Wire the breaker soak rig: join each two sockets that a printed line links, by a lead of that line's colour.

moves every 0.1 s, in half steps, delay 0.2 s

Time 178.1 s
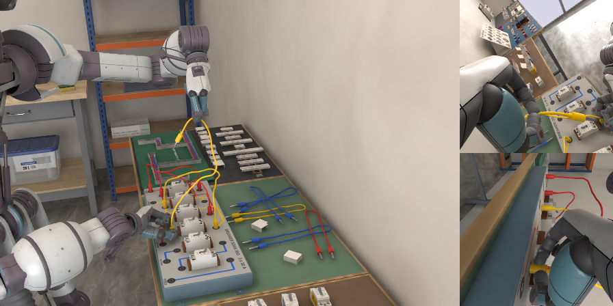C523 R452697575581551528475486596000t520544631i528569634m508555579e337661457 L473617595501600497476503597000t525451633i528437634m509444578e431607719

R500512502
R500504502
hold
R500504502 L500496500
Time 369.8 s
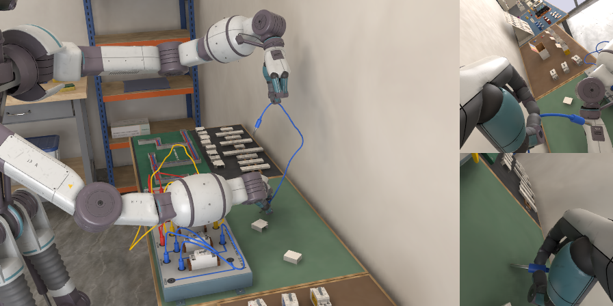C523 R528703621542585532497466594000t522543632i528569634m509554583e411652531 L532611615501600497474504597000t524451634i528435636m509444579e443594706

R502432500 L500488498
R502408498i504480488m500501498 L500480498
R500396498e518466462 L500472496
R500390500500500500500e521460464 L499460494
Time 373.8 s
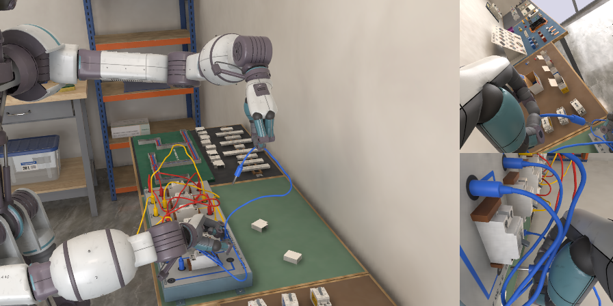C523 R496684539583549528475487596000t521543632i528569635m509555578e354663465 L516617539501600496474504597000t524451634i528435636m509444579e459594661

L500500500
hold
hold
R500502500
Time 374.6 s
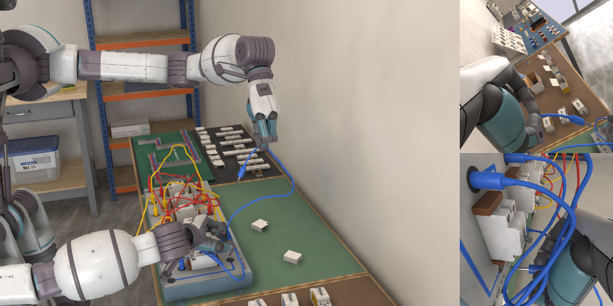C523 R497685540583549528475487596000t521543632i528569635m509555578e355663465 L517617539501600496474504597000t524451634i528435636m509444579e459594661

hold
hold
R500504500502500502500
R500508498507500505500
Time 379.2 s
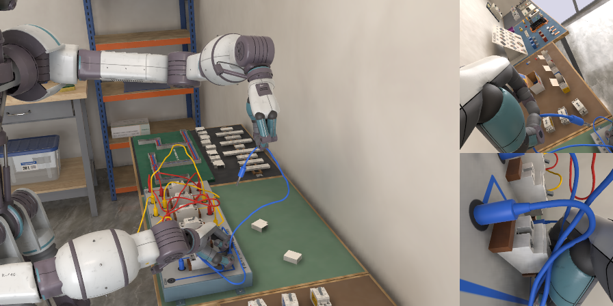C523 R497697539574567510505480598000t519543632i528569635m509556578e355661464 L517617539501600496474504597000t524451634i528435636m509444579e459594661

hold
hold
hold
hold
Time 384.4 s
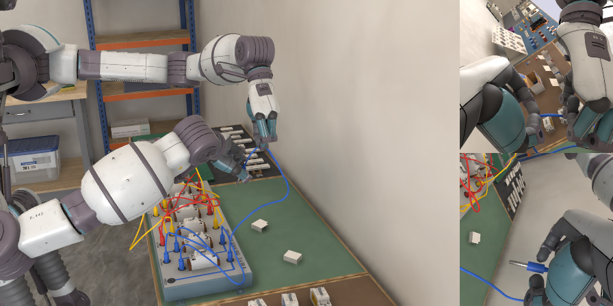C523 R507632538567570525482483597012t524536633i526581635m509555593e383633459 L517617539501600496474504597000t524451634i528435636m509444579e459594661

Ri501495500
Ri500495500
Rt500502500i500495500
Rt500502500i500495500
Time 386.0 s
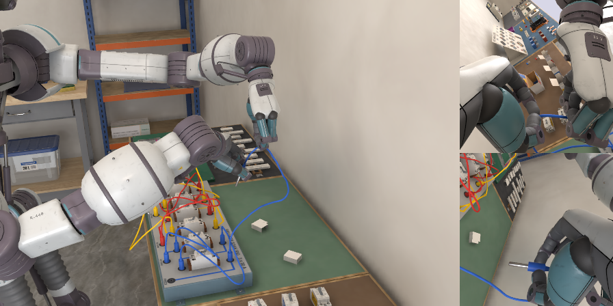C523 R507632538567570525482483597000t523543632i527570634m509554584e383633459 L517617539501600496474504597000t524451634i528435636m509444579e459594661

R489500495m500500497 L489500495t501496495i501502496m500502508
R483498492 L483500494t500509499i499489499m500500510
R477498490m500501498 L477500490t500512500i498486500m500500512
R469500487 L469500487t500513501i498486501
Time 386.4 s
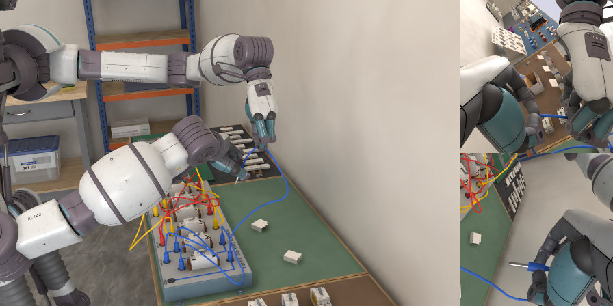C523 R505632537567570525482483597000t523543632i527570634m509554580e382633457 L515617538501600496474504597000t524452632i528433634m509446585e459594661

R460500484 L464500485t500506501i499494501
R445496475502500496500 L491496493
R428492467503500492500e423502453 L531488507i500501500
R412498461505500487500 L563482524
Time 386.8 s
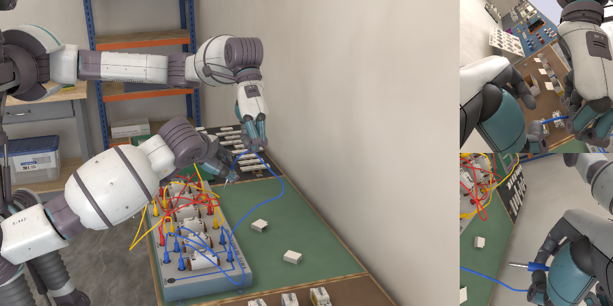C523 R497631534568569525482483597000t523543632i527570634m509555579e373634452 L511616536501600496474504597010t524463634i526420635m509445593e459595661

R401500456504500483500 L578478540
R399508456506500481500 L560484560e500484518
R402510460506498481500 L526490580e493492553
R408520467506498483500e372486463 L503496586e489504569
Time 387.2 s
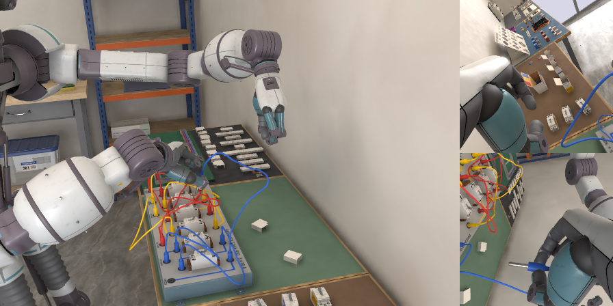C523 R476631525575560526480482596000t523543632i527570634m509555579e348635441 L524613544500600496475504597009t524463634i526421635m509445593e459592661

R423534473506500483500e385484471 L490500581e485508568
R437550474505500485500e396498486 L485502574
R451566477505500485500e412520505 L483504574
R468590485506500483500e426550525 L480506586
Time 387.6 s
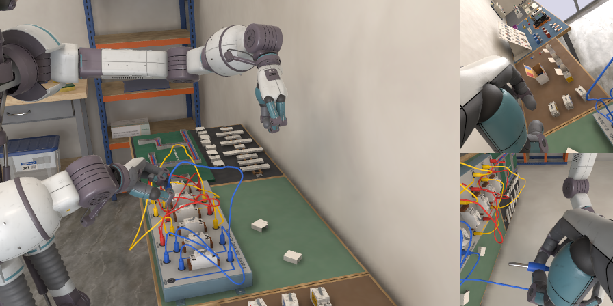C523 R459637519582549529478481596000t523543632i527570634m509555579e322633435 L523612562502600496474504597009t524463634i526421635m509445593e456593677

R483608496506500483500e444572542 L478504601
R492614501503500488500e461578550 L478502607
R500612504501500492500e479572550 L478504607
R513610505e497564549 L476504605
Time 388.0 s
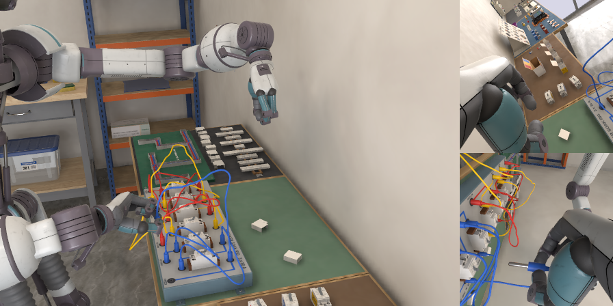C523 R455659517587538531476480595000t523543632i527570634m509555579e309647443 L519613582502600496474504597009t524463634i526421635m509445593e449595695

R519602506t505520490m500501500e508554543 L476506605
R521582506e514542535 L478504603
R515560505e510526523 L476506605
R506528503e505510508 L476504605
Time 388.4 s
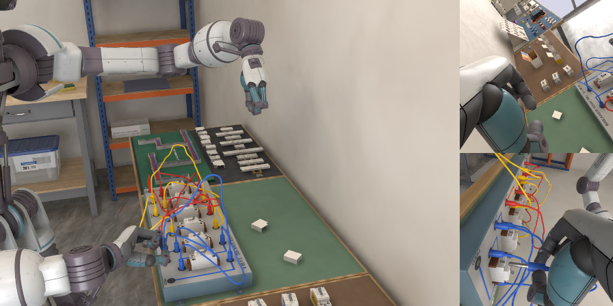C523 R458680518588536531475480595000t523543632i527570634m509556579e310659453 L514614605502600496474504597009t524463634i526421635m509445593e438596713

L476500605
L476506605
R500500498 L476504605
L478504605
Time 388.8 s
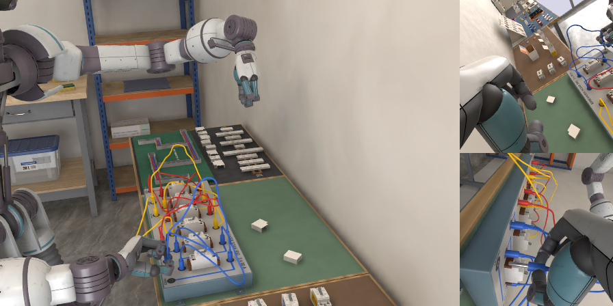C523 R459683518588537530475480595000t524543632i527570634m509556579e311661454 L509615628502600496474504597009t524463634i526421635m509445593e426595729

L478504603
L476504603e439480550
L476502603e436476549
L476504605500500502500e438478544
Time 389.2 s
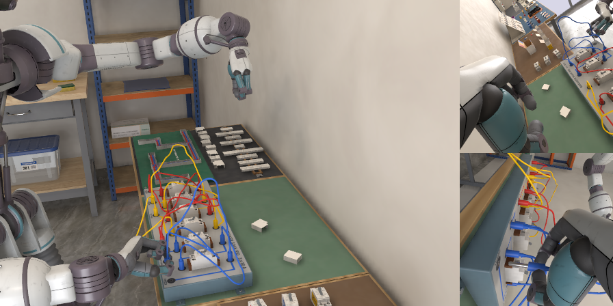C523 R459683518588537530475480595000t524543632i527570634m509556579e311661454 L504616651502600496474504597009t524463634i526421635m509445593e411593741

L479504597e443480538
L484502580
L489500553
L494502525
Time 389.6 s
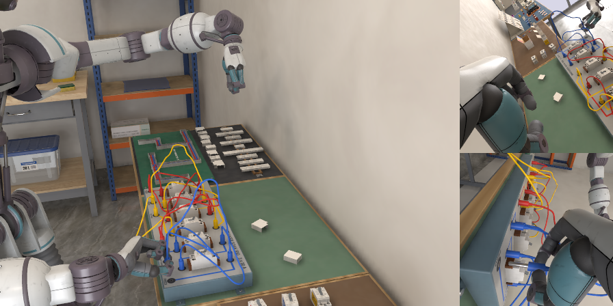C523 R459683518588537530475480595000t524543632i527570634m509556579e311661454 L499616672501600496475504597009t524463634i526421635m509445593e399588750

hold
hold
hold
R500502500
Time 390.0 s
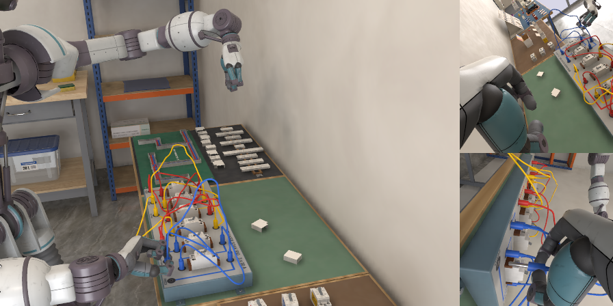C523 R459684518588537530476480595000t524543632i527570634m509556579e311661454 L498617675501600496475504597009t524463634i526421635m509445593e397587751

R500506500
R502510500500500498500
R502512500
R500512500
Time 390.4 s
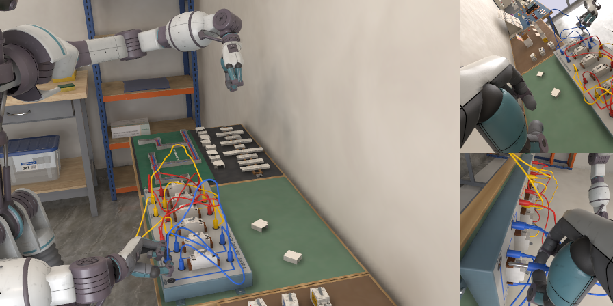C523 R459685518588537530475481595000t524543632i527570634m509556579e311662455 L498617675501600497475504597009t524463634i526421635m509445593e397587751

R500510500t506521490
R500510500
R500512500
R500512500
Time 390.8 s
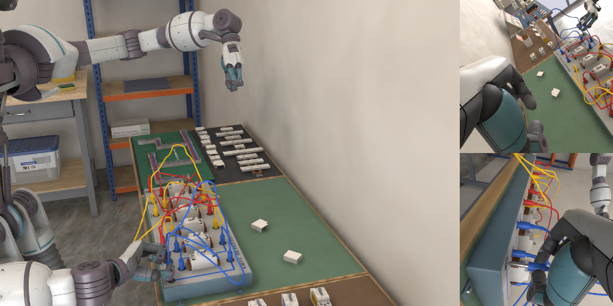C523 R459687518588536530475481595000t524543632i527570634m509556579e310663456 L498617675501600497475503597009t524463634i526421635m509445593e397587751

R500512500
R498508500
hold
hold
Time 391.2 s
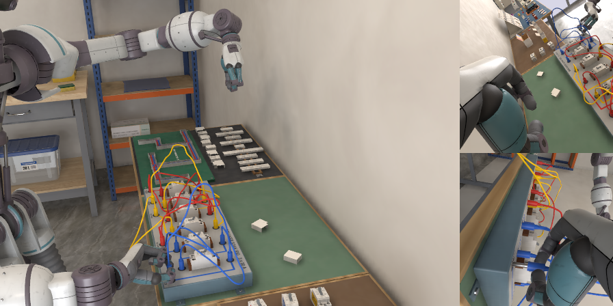C523 R459689518588536530475481595000t524543632i527570634m509556579e310664457 L499617675501600497475503597009t524463634i526421635m509445593e397587751

R500500500
hold
hold
R500506500499500506500
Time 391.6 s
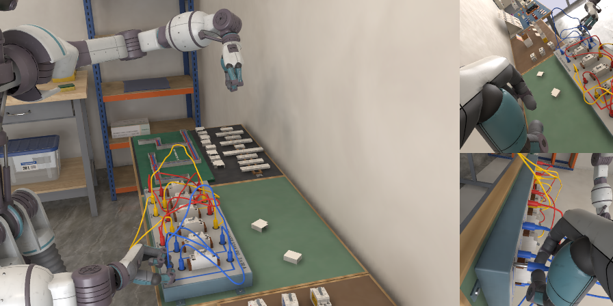C523 R459689518588536530475481595000t524543632i527570634m509556579e310664457 L498617675501600497475503597009t524463634i526421635m509445593e397587751

R500514500497500514500
R500520500497500512500e512482483
R498528500499500506500
R498530500
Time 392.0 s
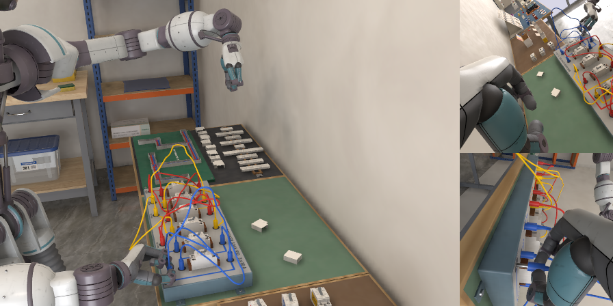C523 R460692518586542530477481595000t524543632i527570634m509556579e313662455 L498617675501600497475503597009t524463634i526421635m509445593e397587751

R496532500
R498530500
R498524498
R498524498t504520490i504480488
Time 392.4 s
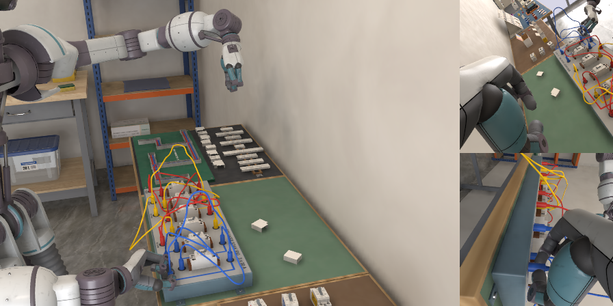C523 R460695518585543529477481595000t523544632i527570635m509556579e313663456 L498617675501600497475504597009t524463634i526421635m509445593e397587751

hold
R498514500
R498504500
R498502500 L502496498
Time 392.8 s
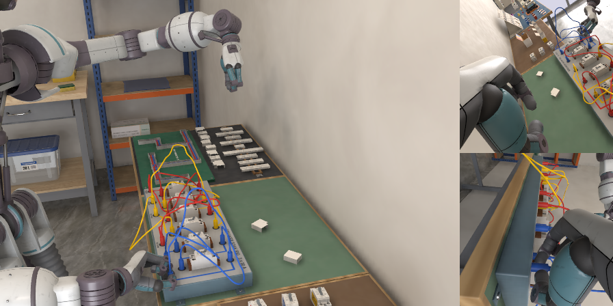C523 R460696518585544529477480595000t519545631i528570635m509556579e313663456 L498617675501600497475503597009t524463634i526421635m509445593e397587751

hold
hold
hold
R498504498
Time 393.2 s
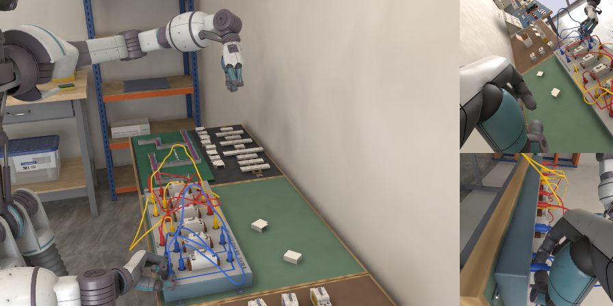C523 R460696518585543529477480595000t520544631i528570635m509556579e313663456 L499617675501600497475504597009t524463634i526421635m509445593e397587751

hold
hold
hold
hold
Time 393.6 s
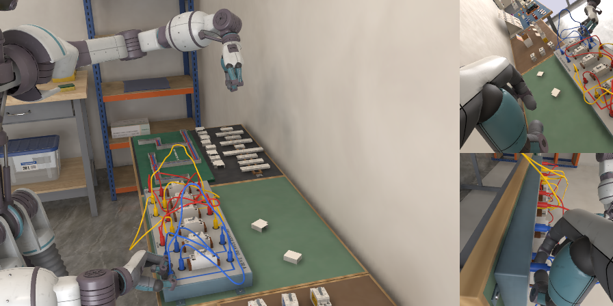C523 R460696518585543529477480595000t520545631i528570635m509556579e313663456 L499617675501600497475504597009t524463634i526421635m509445593e397587751

hold
hold
hold
hold
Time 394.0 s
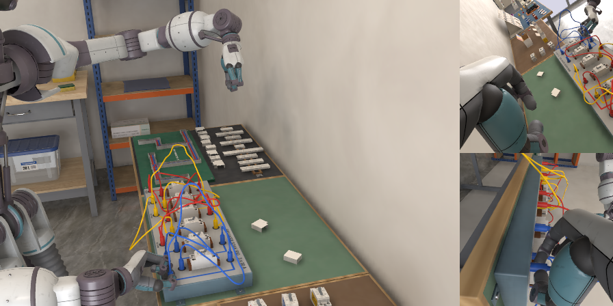C523 R460696518585543529477480595000t520545631i528570635m509556579e313663456 L498617675501600497475504597009t524463634i526421635m509445593e397587751

hold
Rt506518491
R496502498t503509496i502490495
R496500498t500499500i500499500
R496498498i499500500
R494496499i499500499
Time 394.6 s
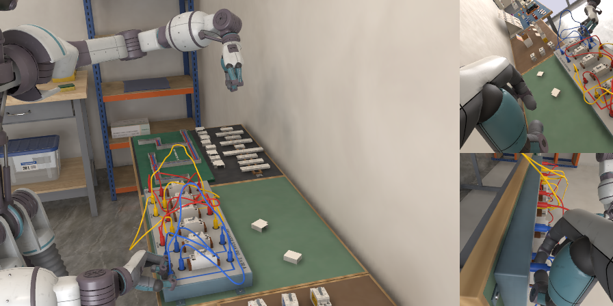C523 R459696518585543529477480595000t520544631i529571636m509556579e312663456 L499617675501600497475504597009t524463634i526421635m509445593e397587751

R494484499t500500499i500500499
R490466497t500499499i500501499
R477444494t501495499i500505499m500500501e483462468
R465428489t502490502i499511499m500499506e472448457
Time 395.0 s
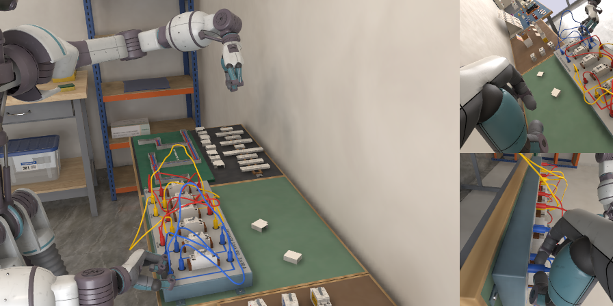C523 R458693518585543529477481595002t520542631i528572636m509556579e311661455 L499616675501600497475504597009t524463634i526421635m509445593e397587751

R459418488t503488503i498512500m500500507e466444457
R459414490t503488502i498512500m500500507e466442459
R473406493t502493500m500500507e478442462
R485404495t501498500m500499506e494444464
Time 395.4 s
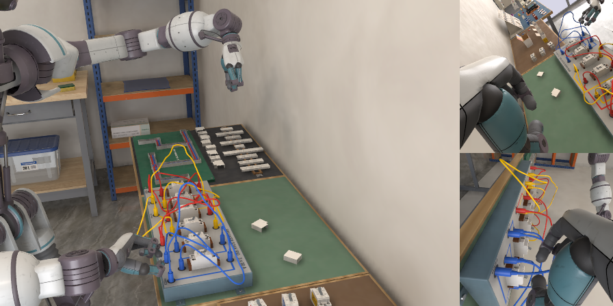C523 R450677516585544529477481595017t522532633i526583635m509555585e304649445 L498617675501600496475504597009t524463634i526421635m509445593e397587751

R496402496m500499505e503448468
R498402498e507448469
R498398496e507446471
R494400497m500500501e505448473
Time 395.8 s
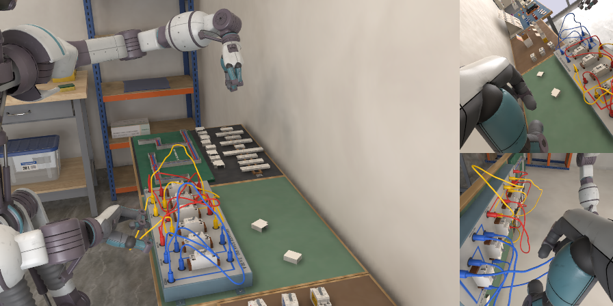C523 R447656515585544529477481595023t524528633i525589635m509555592e304636437 L498617675501600497475504597009t524463634i526421635m509445593e397587751

R492400497e504448476
R492408497e504452478
R494424497500500498500
R496448498
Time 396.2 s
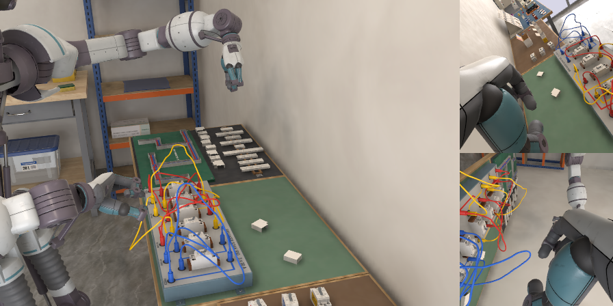C523 R446634514585544529477481595023t524528633i525589635m509554593e305623431 L498617675501600497475504597009t524463634i526421635m509445593e397587751

R500470500
hold
hold
R500500498
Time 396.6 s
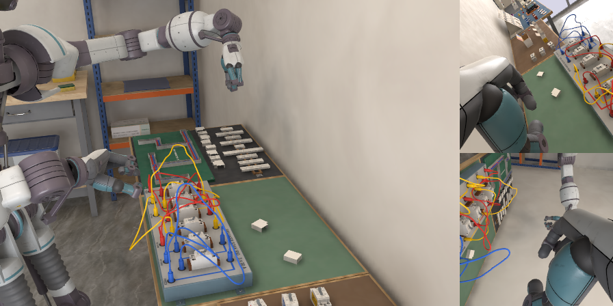C523 R445624514585543529477481595023t524528633i525589635m509554593e305620430 L499617675501600497475504597009t524463634i526421635m509445593e397587751

hold
hold
hold
hold
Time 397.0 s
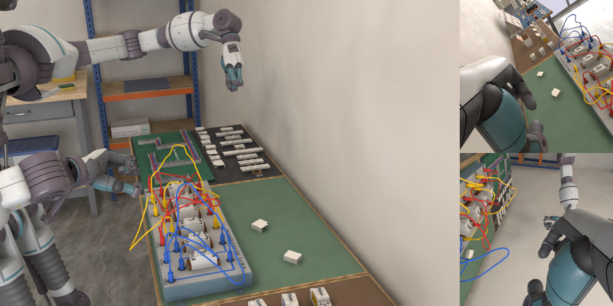C523 R445624514585543529477481595023t524528633i525589635m509554593e305620430 L499617675501600497475504597009t524463634i526421635m509445593e397587751

hold
hold
hold
hold
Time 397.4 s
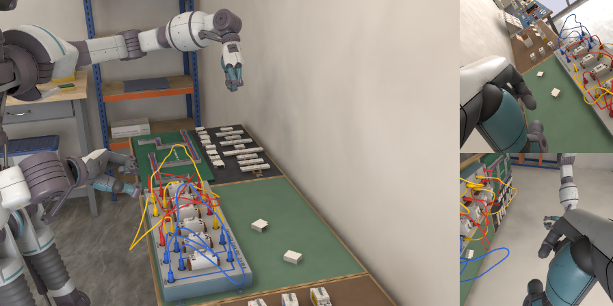C523 R445624514585543529477481595023t524528633i525589635m509554593e305620430 L499617675501600497475503597009t524463634i526421635m509445593e397587751

hold
hold
